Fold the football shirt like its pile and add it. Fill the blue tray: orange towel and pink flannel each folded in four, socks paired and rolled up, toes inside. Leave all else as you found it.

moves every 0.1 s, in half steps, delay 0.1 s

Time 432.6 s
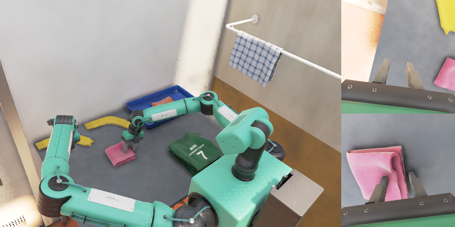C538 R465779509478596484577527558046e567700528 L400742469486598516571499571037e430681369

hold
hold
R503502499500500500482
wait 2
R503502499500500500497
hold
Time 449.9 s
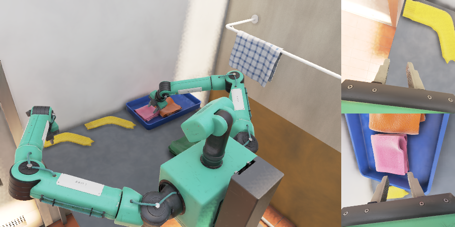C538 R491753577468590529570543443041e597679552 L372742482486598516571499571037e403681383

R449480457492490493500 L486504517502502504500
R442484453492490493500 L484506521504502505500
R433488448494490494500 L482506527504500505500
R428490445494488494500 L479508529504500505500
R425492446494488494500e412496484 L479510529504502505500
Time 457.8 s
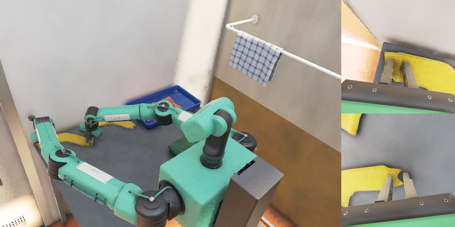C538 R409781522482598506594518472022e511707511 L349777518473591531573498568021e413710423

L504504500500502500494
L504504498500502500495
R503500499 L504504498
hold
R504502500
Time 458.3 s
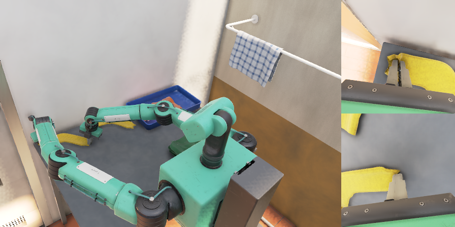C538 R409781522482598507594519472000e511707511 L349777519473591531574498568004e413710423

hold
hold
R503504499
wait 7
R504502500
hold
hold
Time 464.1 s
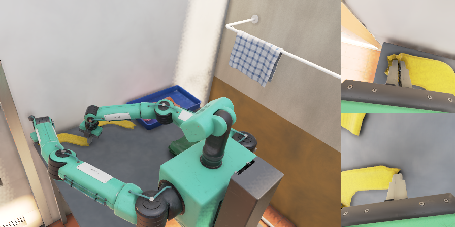C538 R409779522483598506594519472000e511706511 L349777519473591531574498568004e413710423

R489494503497500494500
R493494501497500494500
hold
R506498497
R509498500500500500500
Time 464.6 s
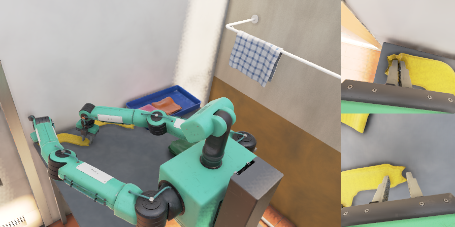C538 R406778523488599504595513471036e503711497 L349777518473591531574498568004e413710423

hold
R506498497
hold
L505506499
R512498500 L509506500 B501502500
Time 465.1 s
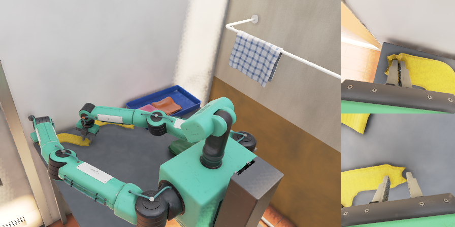C538 R407778523488599503595512471036e503711496 L349777519473591531574498568004e413710423

R518498501 L515506502 B502504500
R522498506 L520506505 B503507500
R527498506 L525506505 B504510500
R528498507 L528506507 B505512500
R528498507 L529506505 B505512500
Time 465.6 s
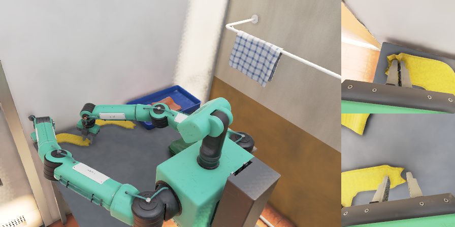C538 R407778523488599504595513471036e505708506 L349777519473591531574499568004e410709421

R528500507 L528506507 B505512500
R526498508 L527506506 B505511500
R522498506 L523506504 B504509500
R516500504 L517506503 B503507500
R511498501
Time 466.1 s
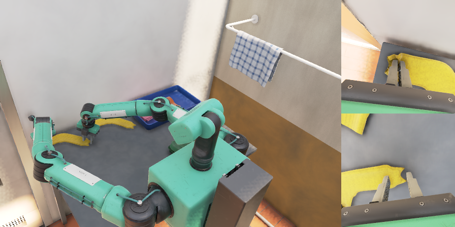C538 R407778523488599503595513471036e506704514 L349777519473591531574498568004e403707418

L505506499
R504498500
hold
hold
hold
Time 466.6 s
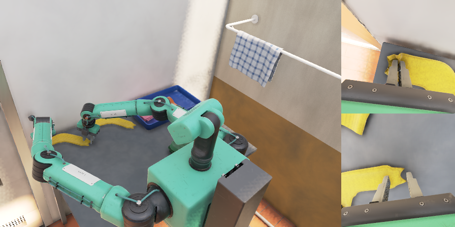C538 R407778523488599503595513471036e506704515 L349777519473591531573498568004e402707418

R490498501499500495500 L503498499500500500500
R479496504497500489500
R479496500497500489500
R492498498498500492500
R502506497
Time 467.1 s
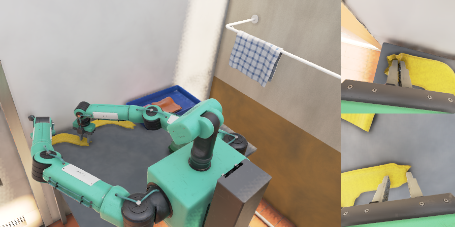C538 R403778524495600501596505471036e497709502 L349777519473591531573498568004e402706418

R506516497
R509512500
hold
R510496499
hold
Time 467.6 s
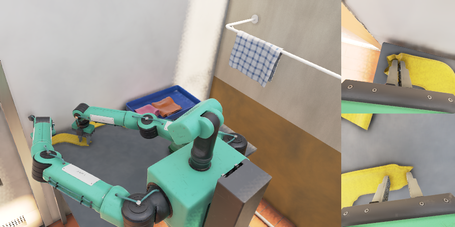C538 R402781523496600501596504471036e493713493 L349777519473591531573498568004e402706418

hold
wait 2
R509498496
R509502496
R510504499
R509504496
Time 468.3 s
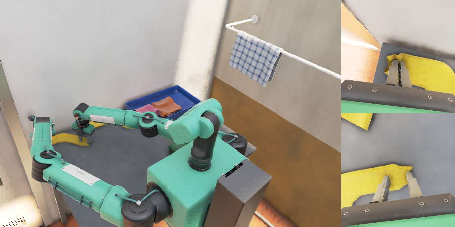C538 R403781523496600501596504471036e493713494 L349777519473591531573498568004e402706418

R509502496
hold
R508504498
hold
hold
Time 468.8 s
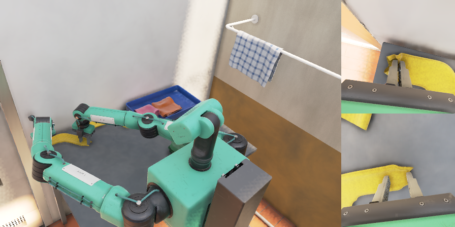C538 R403781523496600501596504471036e493714493 L349777519473591531573498568004e402707418

R508504498500500500500
hold
hold
hold
R509504496500500500490
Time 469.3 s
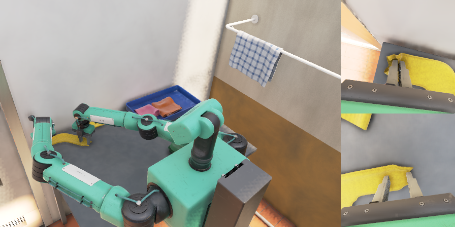C538 R403781523496600501596504471036e492714491 L349777519473591531573498568004e402707418

R509502496500500500490
R508502498500500500495
hold
R508504498
hold
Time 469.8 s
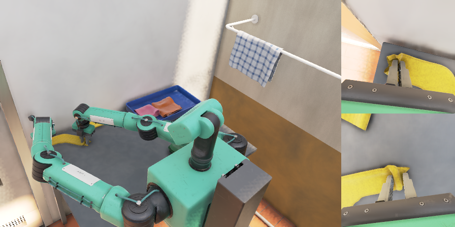C538 R403781523497600501596503471021e492715490 L349777519473591531573498568004e402707418

hold
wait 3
R508502498500500500490
R508502498500500500490
R508504498502500501494
R508504498500500500494
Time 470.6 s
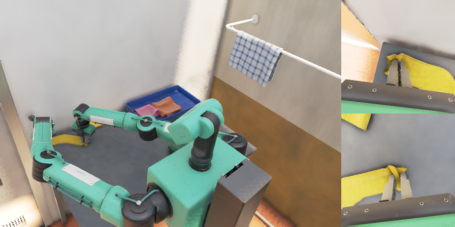C538 R403781523497600501596503471011e492715490 L349777519473591531573498568004e402707418

hold
R509504496500500500500
hold
hold
hold
hold
hold
hold
hold
hold
hold
R509502496
hold
R509504496
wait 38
R511484497499500502500e531478563 L505480499
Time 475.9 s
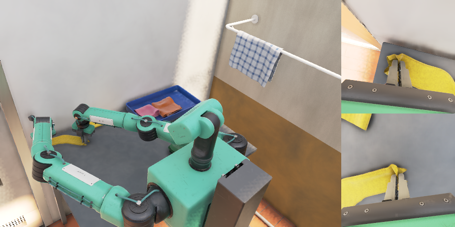C538 R403781523497600501596504471004e491715489 L349777519473591531573498568004e402707418

R516462496501500503500 L509460496
R525442500500500504500 L516442500
R528434500500500504500 L522434501
R533442507500500504500 L527442509
R537456516 L533458519502502501500
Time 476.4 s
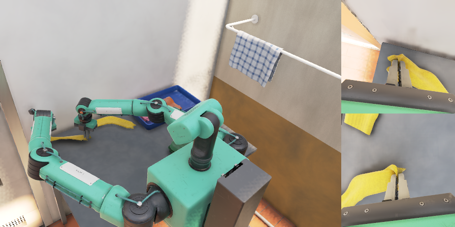C538 R407769524494600502595507471004e502703509 L352765519473591531573499568004e400700415

R544466527499502502500 L543468534
R553470537 L552470541502502501500
R562472545500502500500 L562470549
R567474548500502500500 L565476551502502501500
R568482550499504502500 L567482552503502499500
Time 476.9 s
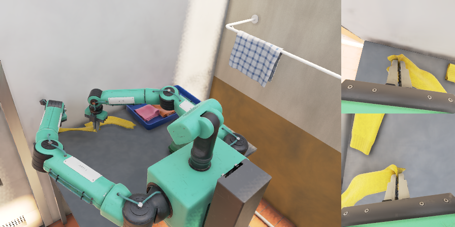C538 R420761533492600502595508470004e515694525 L365757529473590533575498567004e404695420

R565488551 L566486554503502499500
R562492549500502500500 L563492552502502501500
R558496547 L560496548502504501500
R557500546499502497500 L555498545e537506549
R557500546499504497500 L555498545502502501500e540504551
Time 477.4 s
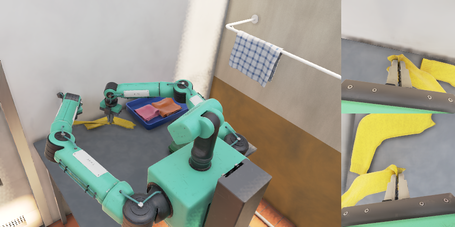C538 R438759548492600502594508467004e535691539 L384755545474590535576497564004e413694433

R557500546 L554500547502504501500
R557502546500504500500 L555502545502504501500
R556504548e540498518 L555504545
R554504547499502497500e538502515 L555504545502502501500
R550506542499502497500e532510513 L550504542502504501500
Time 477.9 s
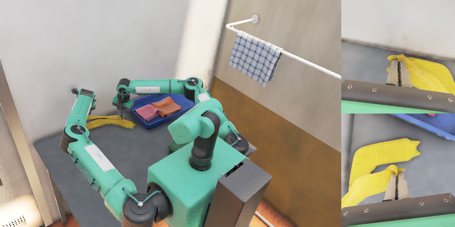C538 R451760561492600502593508465004e546690544 L397756557474589537578497563004e421695443

R544508536e528510511 L542504535
R533506530500502500500 L534506526
R523504520 L522504517502502501500
R512502507 L512500507
R504498500
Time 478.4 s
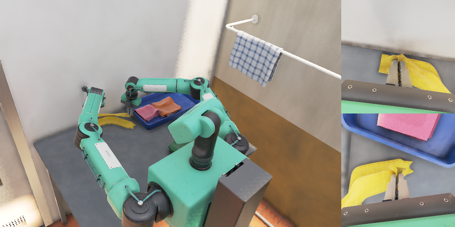C538 R461762569493600502593507463004e555691547 L406758566475589538579497561004e432699452

hold
L499498495
hold
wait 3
R498498496 L499498493
R496498495 L498498492
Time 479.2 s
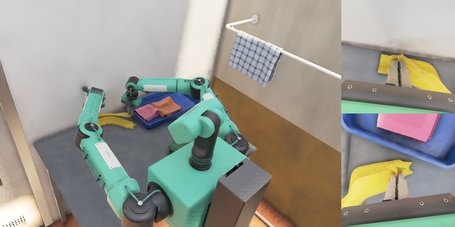C538 R461762569493600502593507463004e555691547 L406758566475589538579497561004e432699452

hold
hold
hold
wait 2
R502504497501502498500 L501504494
R502512497 L504512493501500498500
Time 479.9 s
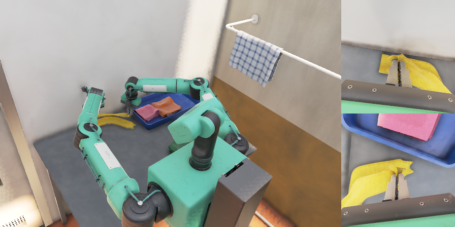C538 R460762569493600502593507463004e554691547 L406758565475589538579497561004e431699451

R500522496499500497500 L504522493
R501528494499500497500 L503526495
R501530494500500496500 L504528493
R501528494500500496500 L504528493
R500526491499500497500 L502528492
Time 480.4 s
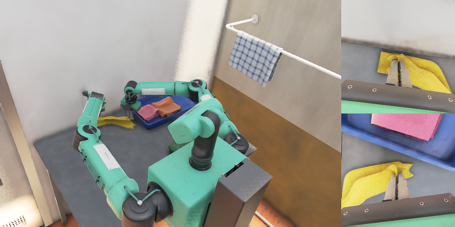C538 R461769568496600502593504463004e553694547 L407765564475589538579496561004e430702451

R501528489499500497500 L503526495
R501528489499500497500 L503526495
R499526490498502496500 L501526494
R499520493 L499518493
R501512494499500497500 L501510494
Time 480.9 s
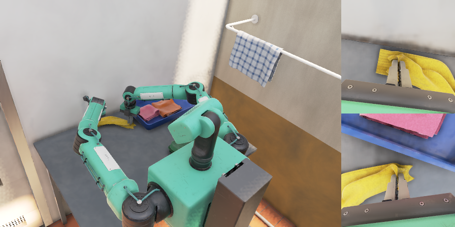C538 R461778566499600500592500462004e550698547 L407773564475589538579496561004e430706451

hold
R500498496
L500498496
hold
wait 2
R504500498502500501537 L499502495500500500528
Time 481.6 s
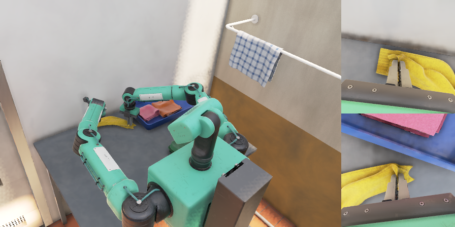C538 R461779566500600500593500462004e549700546 L407774563475589538579496561004e430707451

R505502496 L495506493
R505500496500500500500
hold
hold
hold
L500498496
